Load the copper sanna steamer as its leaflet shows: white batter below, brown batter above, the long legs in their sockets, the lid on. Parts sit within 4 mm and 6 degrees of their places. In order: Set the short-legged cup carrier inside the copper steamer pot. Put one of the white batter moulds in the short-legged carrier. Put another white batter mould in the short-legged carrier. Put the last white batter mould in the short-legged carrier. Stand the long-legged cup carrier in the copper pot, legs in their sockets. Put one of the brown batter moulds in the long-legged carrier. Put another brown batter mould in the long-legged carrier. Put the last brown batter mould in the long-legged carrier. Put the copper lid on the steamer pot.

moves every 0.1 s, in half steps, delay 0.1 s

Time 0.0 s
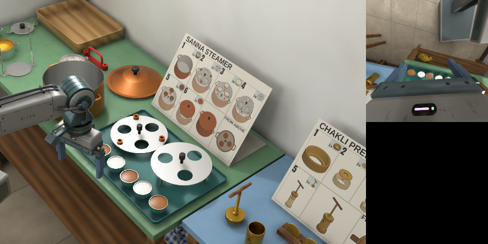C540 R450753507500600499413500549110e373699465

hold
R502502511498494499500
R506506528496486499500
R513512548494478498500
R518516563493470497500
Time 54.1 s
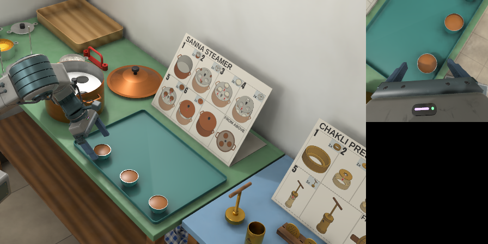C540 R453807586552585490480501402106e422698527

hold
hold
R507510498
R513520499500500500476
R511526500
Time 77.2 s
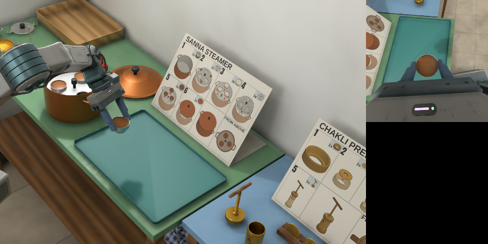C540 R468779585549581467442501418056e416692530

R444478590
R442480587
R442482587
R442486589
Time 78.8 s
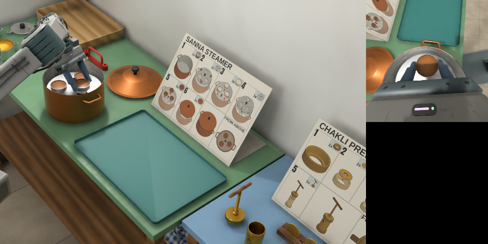C540 R432788642549581467442501418056e416709581

hold
hold
R503512497
R503524497499500502500e503508503
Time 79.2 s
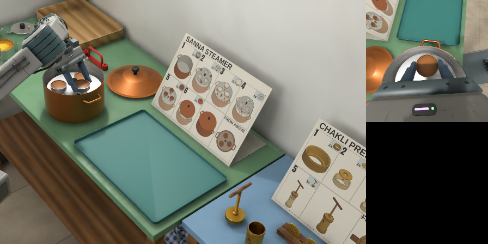C540 R432789642549581467442501418056e416709581

R501528496e502508505
R500524500
R500520500
R500516500
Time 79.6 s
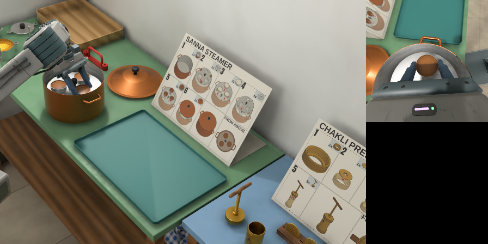C540 R432794642548581467442501418056e417711582

R500512500
R500508500
R500504500
hold
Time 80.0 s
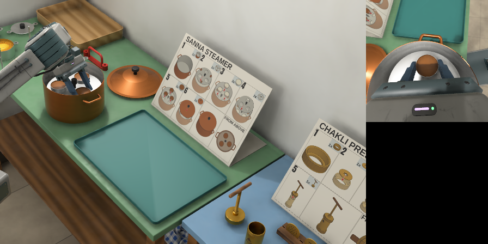C540 R432797642548581467442501418056e418713582

hold
R500502500500500500513
R500500500
hold
hold
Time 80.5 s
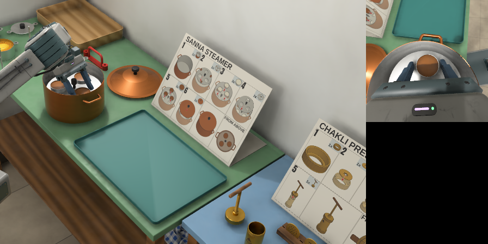C540 R432797642548581467442500418069e417713582

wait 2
R498478499
R501454503500496500500
R514434518501484498500
R532430538501474498500
R548442559499468497500
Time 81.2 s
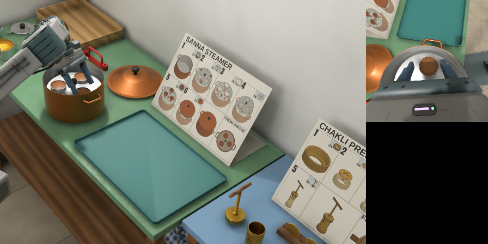C540 R433788643550581469447501415069e416709580

R557456574500464496500
R562472582500462496500
R564482583501462496500
R565494586501464496500
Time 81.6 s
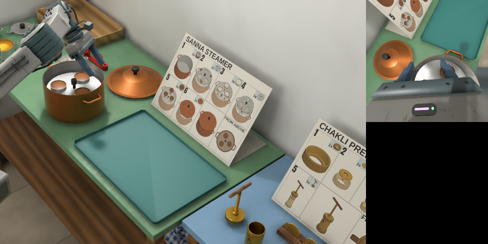C540 R445778658557580482470501405069e415710583

R565500588500464496517
R563510587500462496500
R563518585501462496500
R562528582501462496500
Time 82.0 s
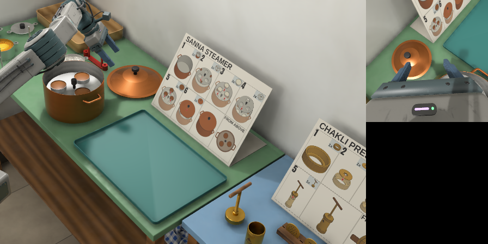C540 R458778676561579498496501400086e415719591

R557540580502462494500
R547556568502464494500
R535564552501468496500
R521560534501476498500
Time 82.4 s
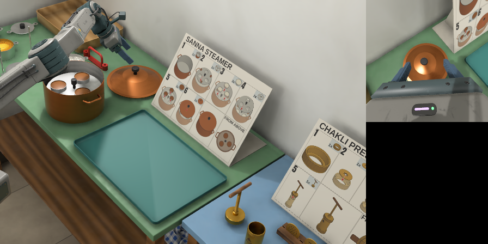C540 R469784691562578513519501402086e415732598

R508548518501482498500
R500530504
R500514500
hold
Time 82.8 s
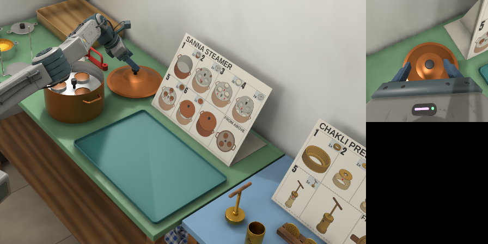C540 R473796697560577522535500406086e416739599

hold
hold
R507510498
R514520497501500498500
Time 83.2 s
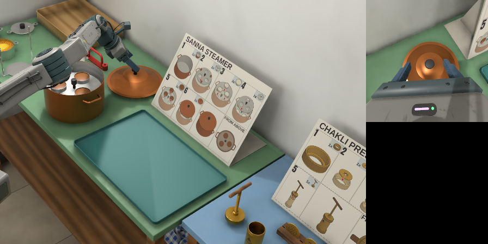C540 R473797697560577523535500406086e416739599

R514526497
R507526498500500500468
R503526499
R502524501
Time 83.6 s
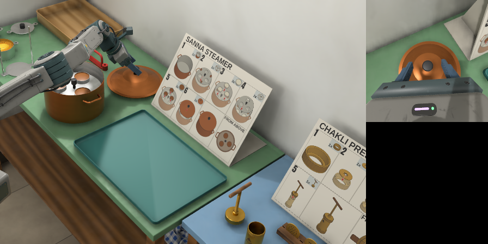C540 R475802697560577523535500406059e417742599

R500514500
hold
hold
R500500500500500500460
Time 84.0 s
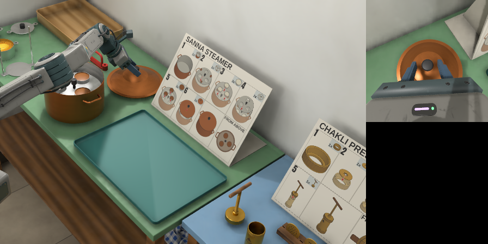C540 R475805697560577523535500406054e417743600

R500500500500500500460
R500500500500500500460
R500500500500500500490
R500500500500500500490
R500500500500500500490
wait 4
R500476500
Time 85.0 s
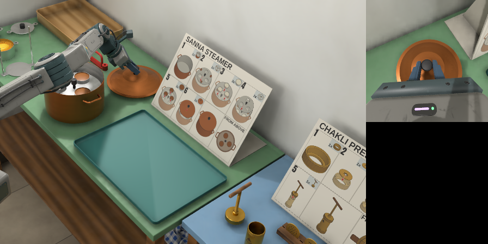C540 R475805697560577523535500406029e417744600

R500452500
R501432498
R497424497
R491410494
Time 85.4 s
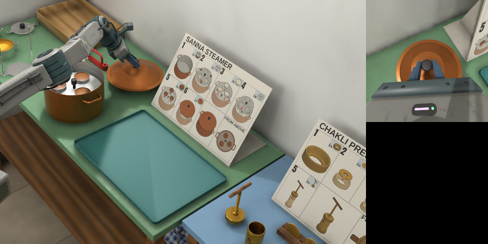C540 R475795697560577523535500406029e417740599

R482398491
R470394484
R456400476
R441410469
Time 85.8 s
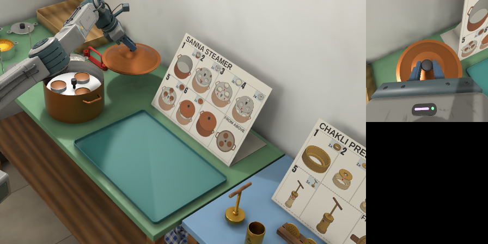C540 R471774694560577523535500406029e416728596

R429424462
R417440455
R409454452e484424447
R404466450
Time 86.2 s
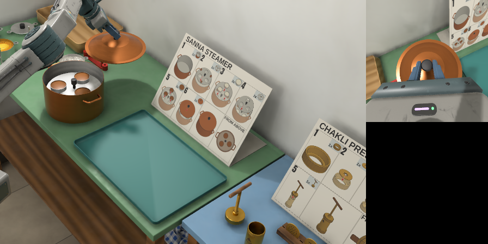C540 R455759685561576523535500406029e415712586

R402478449
R401490446
R401498446
R401508446
